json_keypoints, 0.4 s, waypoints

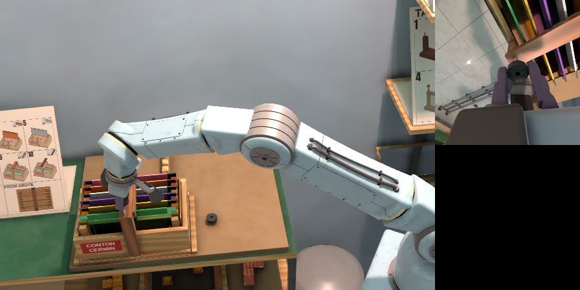R 733 180 228, 20 5 -98, 24 -97 0, 28. Base. Camera 40 873 1218, 39 -64 -66, -88 -46 -7
{"arm": {"points": [708.7, 173.5, 345.8, 727.4, 203.0, 228.5, 738.9, 156.4, 228.5]}, "base": [0.0, 0.0, 0.000]}

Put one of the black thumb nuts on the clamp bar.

{"arm": {"points": [704.6, 174.5, 340.6, 727.0, 191.1, 223.4, 732.0, 170.8, 223.3]}, "base": [0.1, 0.0, 0.000]}
